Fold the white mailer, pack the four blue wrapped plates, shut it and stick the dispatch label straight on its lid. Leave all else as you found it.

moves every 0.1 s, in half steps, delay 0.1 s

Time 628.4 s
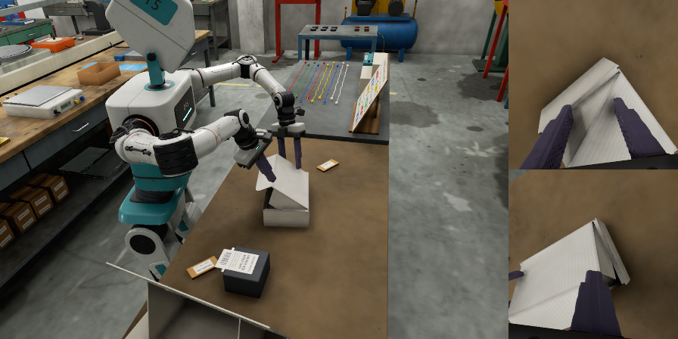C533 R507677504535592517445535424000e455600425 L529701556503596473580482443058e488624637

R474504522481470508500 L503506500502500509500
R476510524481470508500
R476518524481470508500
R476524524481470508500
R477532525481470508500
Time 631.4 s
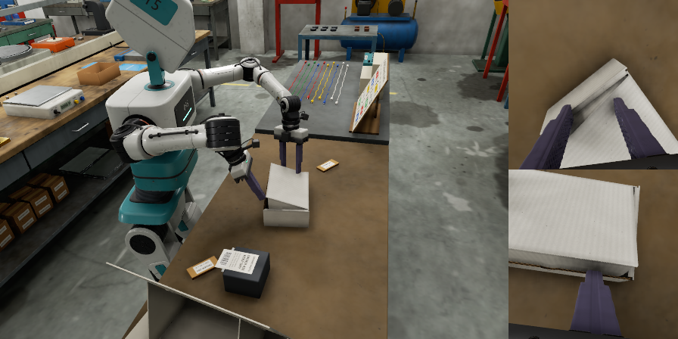C533 R499704516541591495489500401000e477606454 L527705557499599485581492442058e491623631

R515454521501500520500 L498510501514500498500
R517456523503500521500
R517474525504500523500
R518494527504500526500e509506516
R518506527504500526500
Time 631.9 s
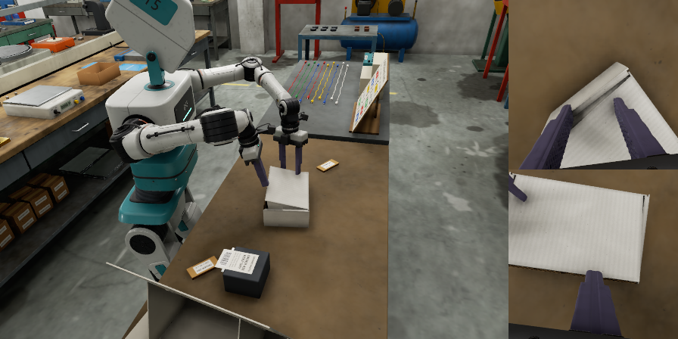C533 R503695523520598497489499401000e477603455 L527705557500600491581494442058e493622628

R517508525504500523500
R510522515503500516500
R507538505 L500504503
R511542498 L500490516
R519536497 L504470529501500502500
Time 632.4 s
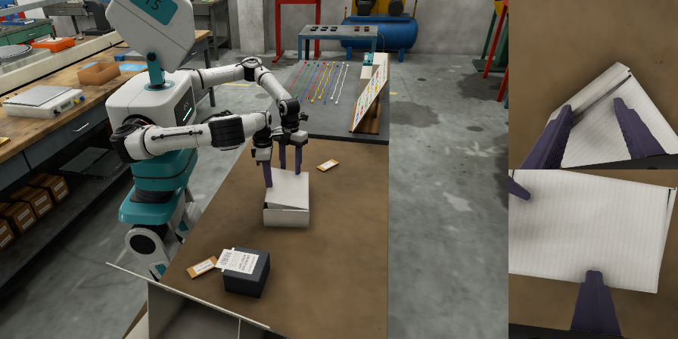C533 R506702526508600499489500401000e480610459 L527705558500600491581495441058e492622629

R514534498 L506460534e487474527
R504530499 L506458540
R500518500 L507448554
L508442564
L505462543
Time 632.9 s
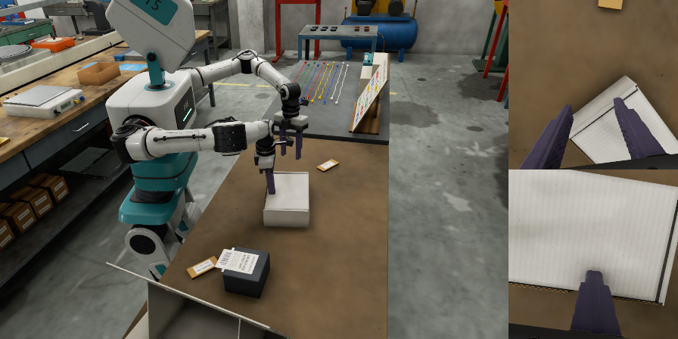C533 R508708526509600499489500401000e481614460 L529691572499600491581495441058e486616639

R500494500
R502458499
R502426499
R497444500 L498500501
hold
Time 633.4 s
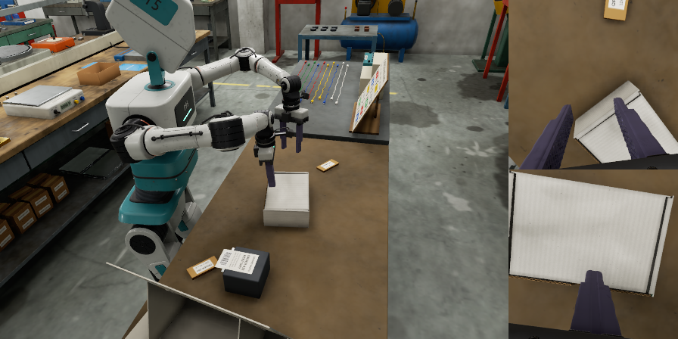C533 R508697526509600499489500401000e479608458 L529690573499600491581496441058e486615640

hold
hold
R500500500
hold
R506496495505506496534 L503496500498496501488
R514488485512516490500e484488463 L508486503497490503500
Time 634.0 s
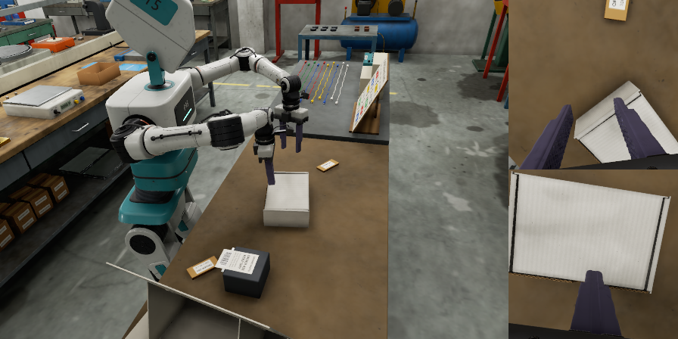C533 R508697526510600500487501401000e479608457 L529690573499600491582496442058e486615640

R520484477518522487500e477486449 L511476506496486501500
R522482476519524486500 L511474506496484501500
R522482476518524484500 L511476506494484502500
R522482476518524484500 L511476506494486502500
R522480476519526486500 L512476508496486501500
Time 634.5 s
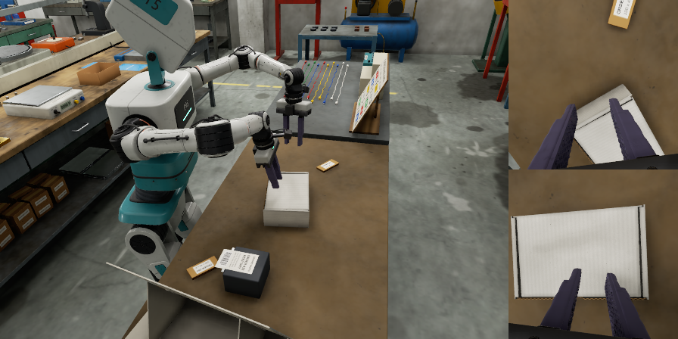C533 R514692519525596514467522408034e472606443 L532683575499599486589495455046e484613642

R522480473519526486500 L512476508496484501500
R522482473518524484500 L511476506494484502500
R523482475518524484500 L511476506494484502500
R523480475518524484500 L511476506496484501500
R522480473518524487500 L511476506496486501500
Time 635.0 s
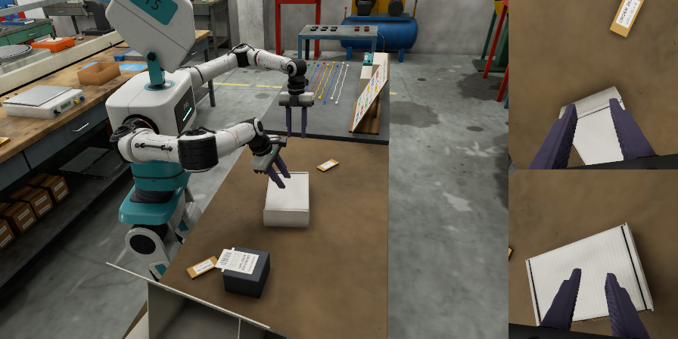C533 R521687512543587523452544424034e463608430 L535676577500598481595494469046e483612644

R522480473519524486500 L512476508495486504500
R522480473518526484500 L512476508495484504500
R522480473518526484500 L512476505496484501500
R523480472518524484500 L512476505496486501500
R523478472518524484500 L511476506494486502500
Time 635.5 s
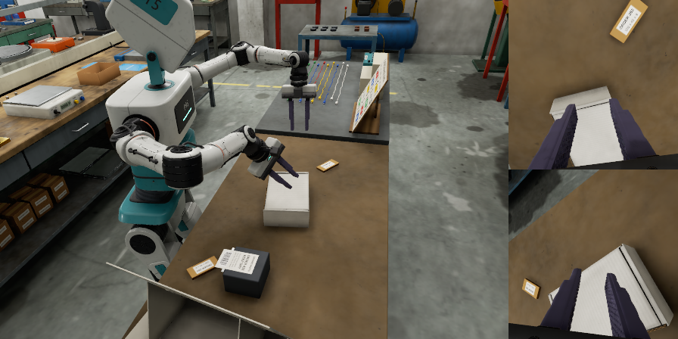C533 R527681505561575525443563447034e455613421 L539669579501597476599495484046e482610645

R522480470518524484500 L511476506494484502500
R522478470518524484500e476520478 L512476508496484501500
R521478469519524486500e477516483 L514476507496484501500
R521480469519526486500 L514476507496484501500
R522480470518526484500 L511478506494486502500
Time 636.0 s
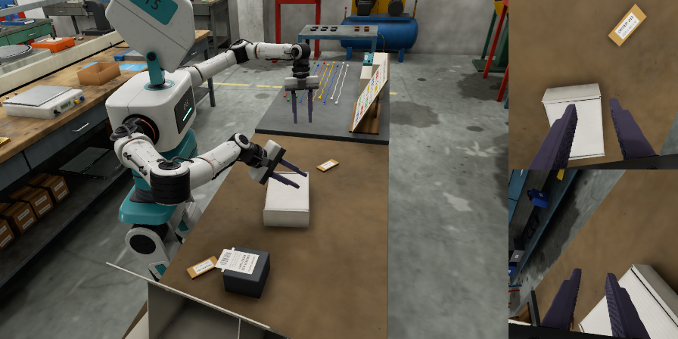C533 R533675496576562522444578474034e449619415 L542662581503596472600497499046e481609645

R520480475517522486500 L511478506494488502500
R514486480512516490500 L508484506498490501500
R508490485508510493500 L505490503500492500500
hold
L500500500
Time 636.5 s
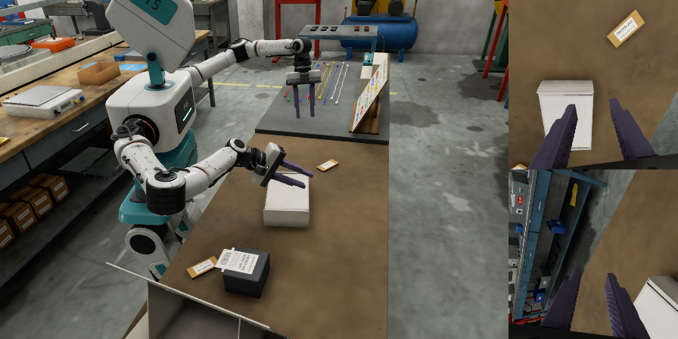C533 R536671491583553517448585490034e447623414 L544659582504595470600498508046e480608646

hold
hold
L500500500
hold
R500500503
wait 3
B498500496
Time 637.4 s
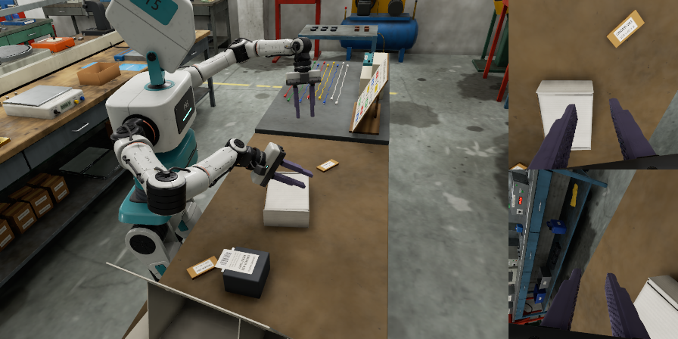C533 R536671492583553517448585489034e447623414 L544659582504595470600498507046e480608646

B491500486
R499500498 B480501471
L497496497 B470501457
R495498497 B463501446
L497498497 B458502438
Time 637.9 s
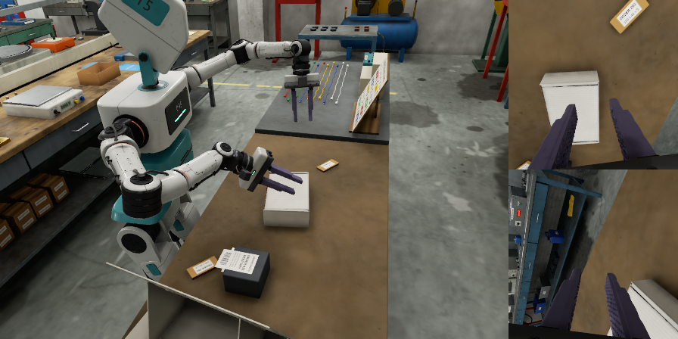C533 R521672479584553508447585495034e418623411 L538659569501595469600498497046e481608636

R499500498500502500500 B455503432
B453503430
L500500500 B454503432
B458503438
L501502502 B465502447
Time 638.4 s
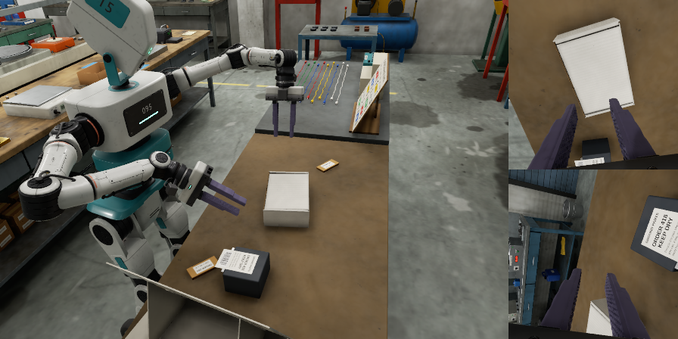C533 R475671456584553486448585509034e360623417 L515658538493595470596498471046e478608618

B473501458
B482501472
R503502500 L503502500 B491501487
R505502503 L504502505498500501500
R507502502500498500500
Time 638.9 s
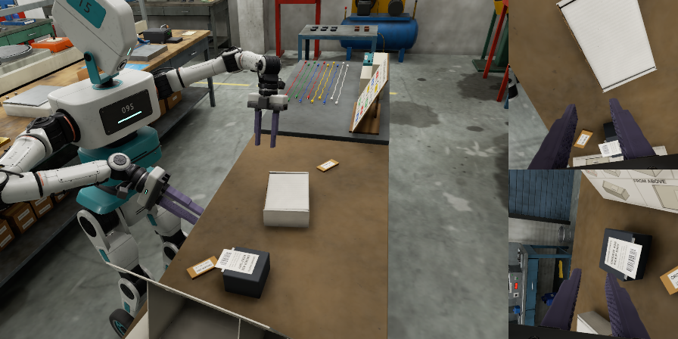C533 R454671451581553476449585515034e340623423 L503658527490595471592498460046e476608613

R502500499
hold
hold
hold
hold
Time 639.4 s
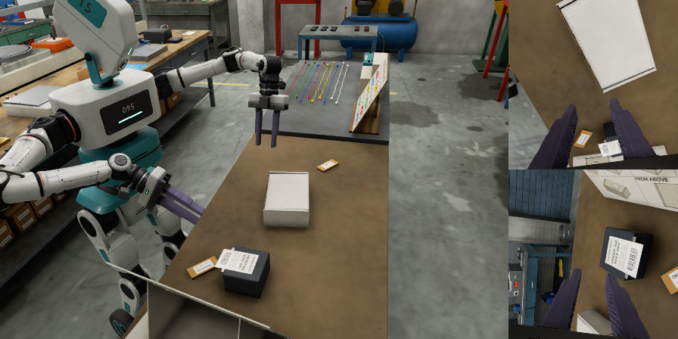C533 R455672451582553477449585515034e340623423 L503659528490595471592498461046e477608613

hold
R500502500 L500502500
R500510500e500510500 L500510500e500510500
R500524500e500524500 L500524500e500524500
R500538500e500536500 L500538500e500536500
R500548500e500544500 L500548500e501544502
R500546500e500544500 L500546500e501542502
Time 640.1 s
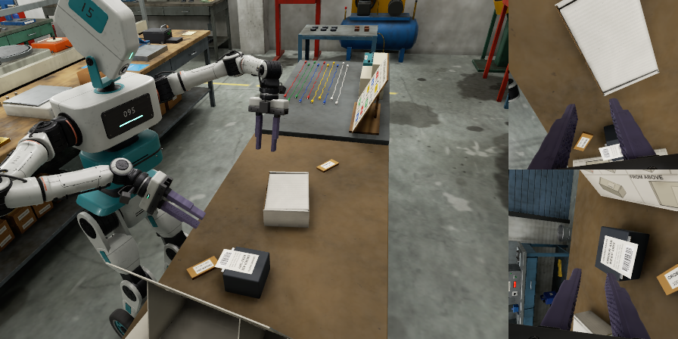C533 R455678451582553477449585515034e340630423 L503665528489595471592498461046e477616613

R500540500e500538500 L500540500e500536500
R500538500e500538500 L500536500e500538500
R500538500e500538500 L500536500e500538500
R500536500e500538500 L500538500e500538500
R500538500e500538500 L500538500e500538500
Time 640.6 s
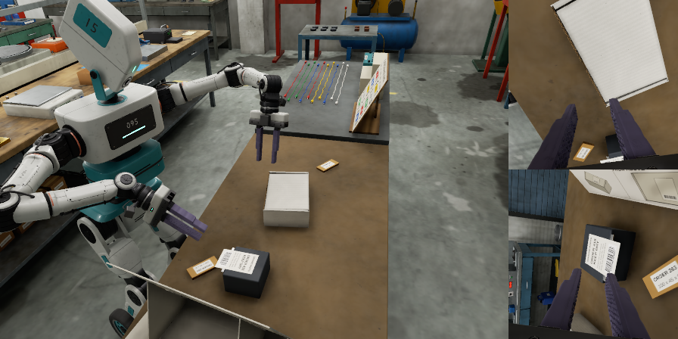C533 R455690451582553477449585515034e340641423 L503677528490595471592498461046e477626614

R500536500e500536500 L500536500e500536500
R500536500e500536500 L500536500e500536500
R500536500e500536500 L500536500e500536500
R500530500e500532500 L500530500e499534498
R500516500e498524501 L500516500e499524498
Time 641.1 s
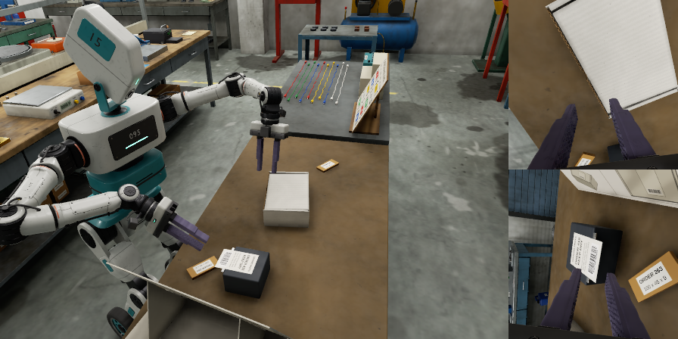C533 R455700451582553477449585515034e340651423 L503687528490595471592498461046e477636614

hold
hold
hold
hold
hold
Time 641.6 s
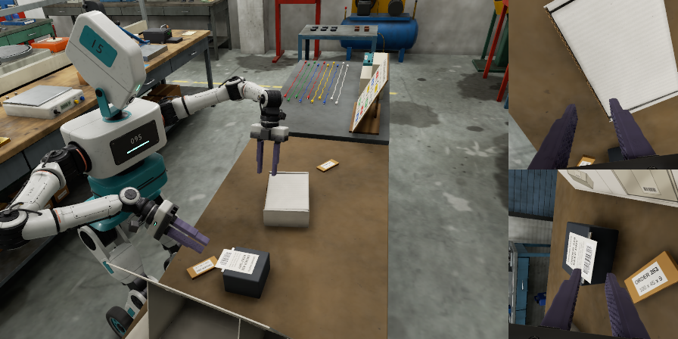C533 R455701451582553477449585515034e340653423 L503688528490595471592498461046e477638613

R528520486
R552534474500502500500
R547528478
R532510488
R525502492
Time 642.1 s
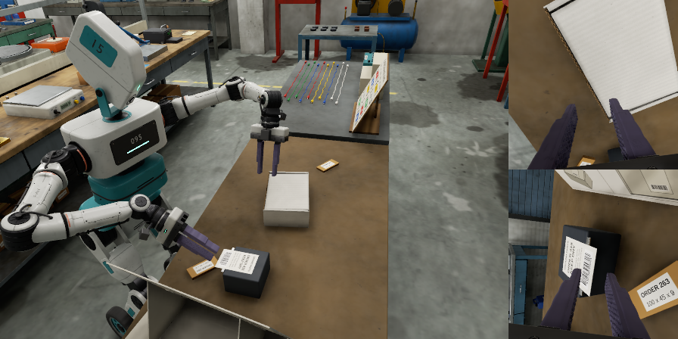C533 R464706447581553476449585515034e347655424 L503688528490595471592498461046e477638613

R523504493
R513504497
hold
R500500500 L500500500
R500500500500500500466
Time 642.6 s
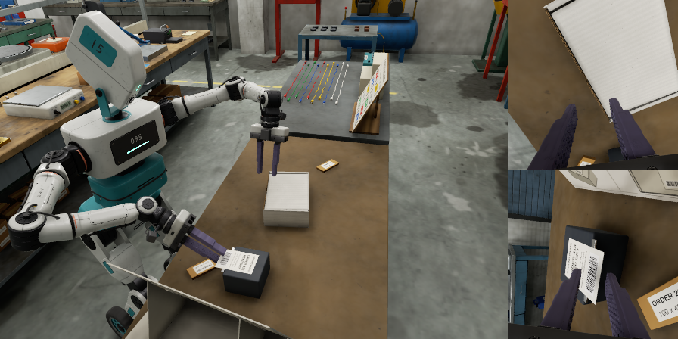C533 R468707446581553476449585515034e349656424 L503688528490595471592498461046e477638613

hold
R500500500
hold
hold
hold
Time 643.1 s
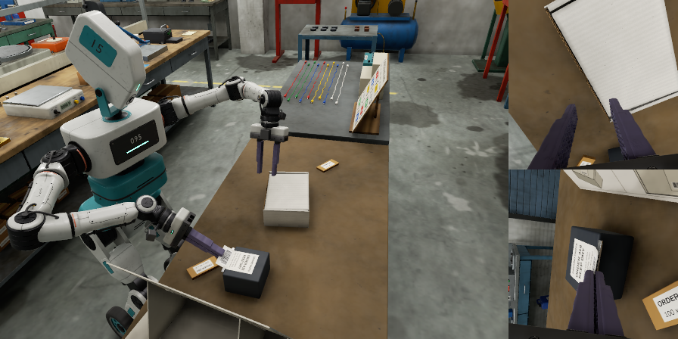C533 R468704446583551476451586514001e349655424 L503688528490595470592498461046e477638613

hold
hold
R494508502e503486500 Le500502500
R491490502
R485454505
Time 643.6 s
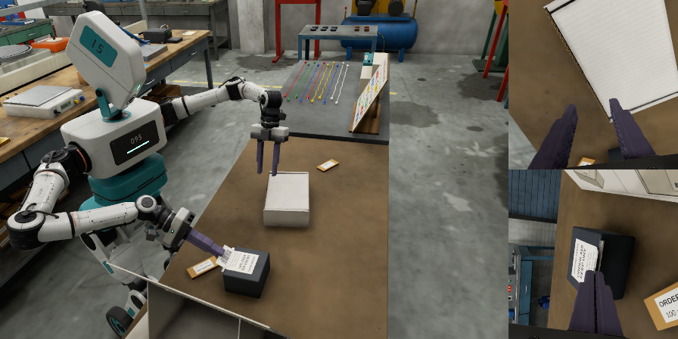C533 R468704446582552476450586515000e349654424 L504689528489595471592498461046e477638613

R481418506
R487422503
R491438502
R493444501e490464503
R493448504
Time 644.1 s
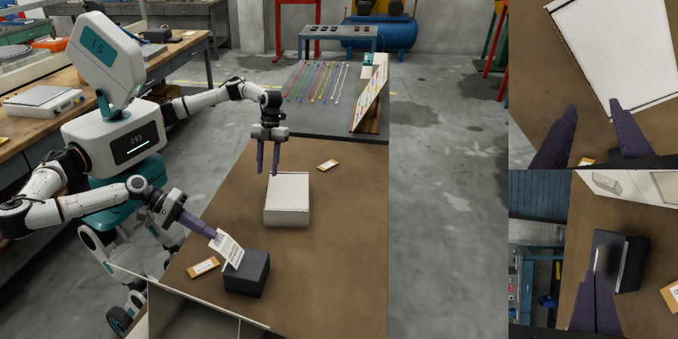C533 R464684446582553476449585515000e345643424 L503688528489595471592498461046e477638613

R495468504
hold
hold
hold
B501500501
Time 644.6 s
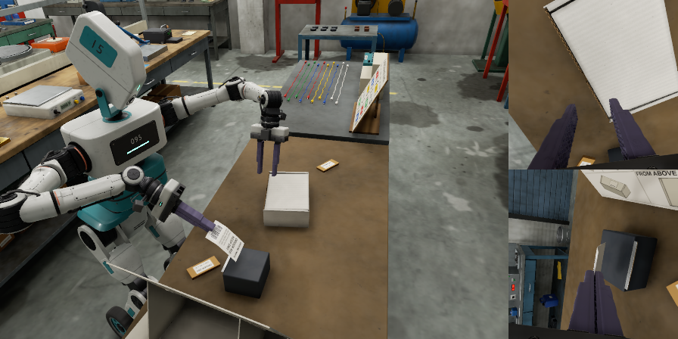C533 R464680447581553476449585515000e344641425 L503688528490595471592498461046e477638613

B505500510
B514500526
R503502500 B523501543
L504504502 B529502555
R504502502 L503502503 B532502560
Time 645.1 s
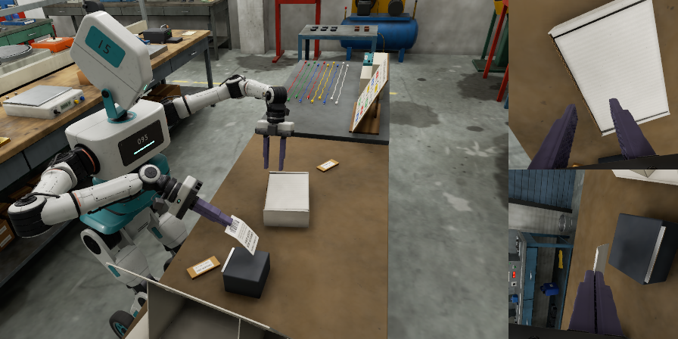C533 R484680456584553486448585509000e368641419 L514688541493595470596498472046e477638623

L500500503 B532501560
B528501554
B522501542
R497498500 B513501526
L499498498
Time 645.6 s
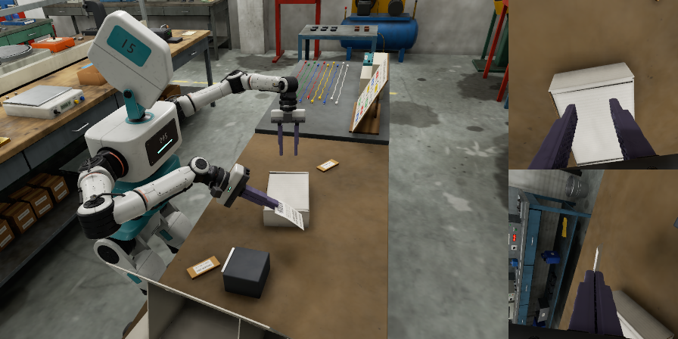C533 R513681474585553501447585499000e405641417 L527689563499595469599498490046e475638637

R495498497 L499498496
hold
hold
hold
hold
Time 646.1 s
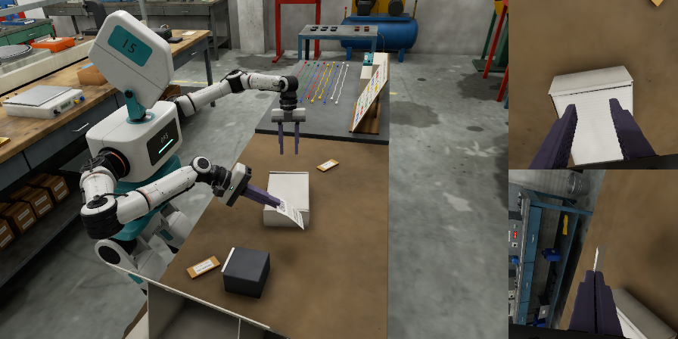C533 R512680474585553501447585499000e404641417 L526688563499595469599498490046e475638636

hold
R504502539500502500500 L502502490
R508504580500504500500 L504504480
R510504594500506500500 L506504479
R509504593500506500500e582484561 L506504479
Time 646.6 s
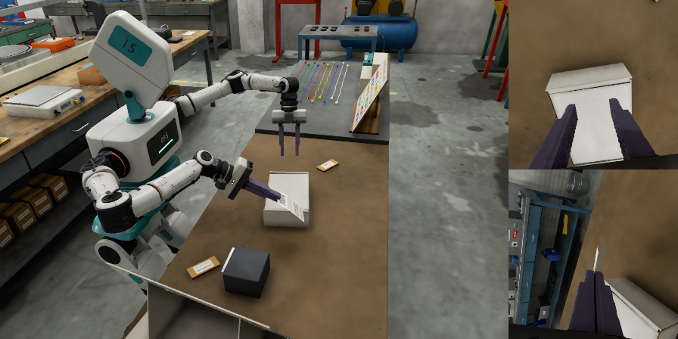C533 R513681487585553499447585501000e417640424 L527689559499595469599498490046e476638634

R509502593500506500500e580480571 L505502478
R509502593500506500500 L505504478
R510504592500504500500 L506504479
R510506592500504500500 L505504478
R507504591500506500500 L505504478
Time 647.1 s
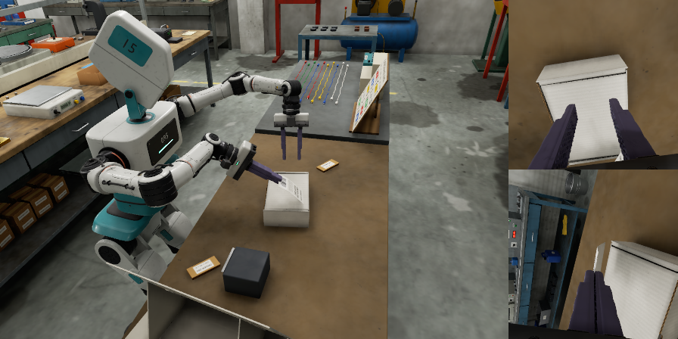C533 R516682513584553494447585504000e437637446 L528690553499595469599498490046e479638628

R508504588500506500500 L504504480500498500500
R506502571 L504502483
R505502551499502498500 L502502487
R502500527
hold
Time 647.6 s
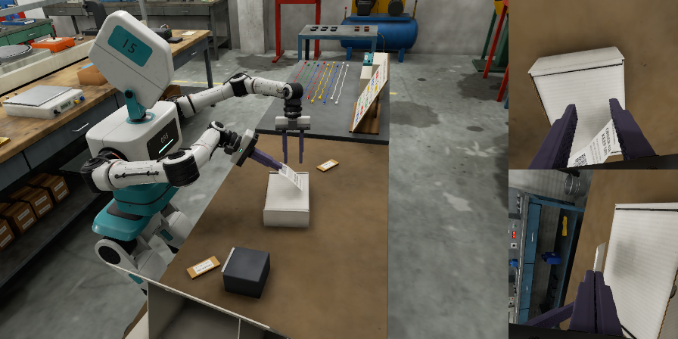C533 R517683530584553491447585505000e445638463 L529691549499595469600498490046e480638625

hold
hold
hold
hold
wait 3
R503524500 L504500502
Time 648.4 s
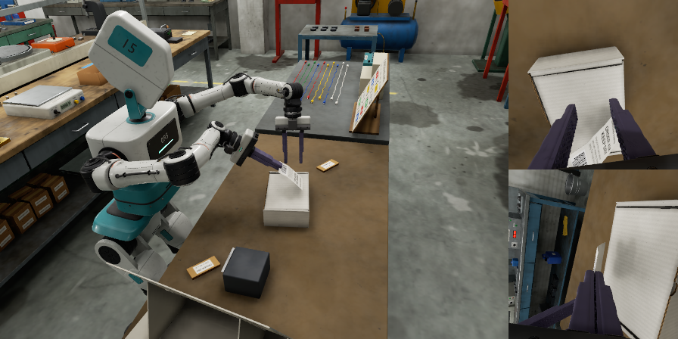C533 R517683530584553491447585505000e445638463 L529691549499595469600498490046e480638625

R504546502 L504500502500502500500
R500542503 L502504496
R494528502 L500506487
R484528503 L498512470
R479536503501502502500 L495520451
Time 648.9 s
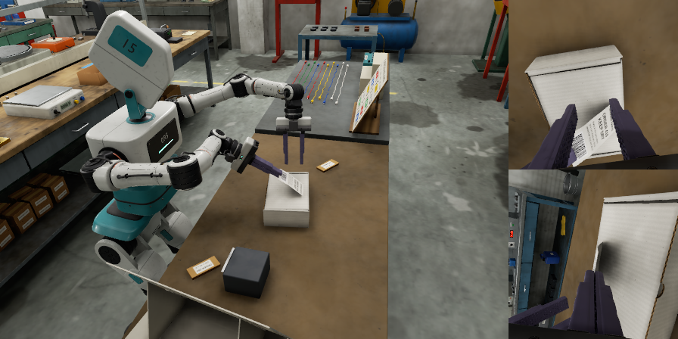C533 R515693531584553491447585505000e446643464 L530692546498595469599498490046e481639622

R479540503 L492528436
R481542503500500500500 L490530427
R487542500e504514507 L490532427
R490538501 L492534436
R496522501 L497534463
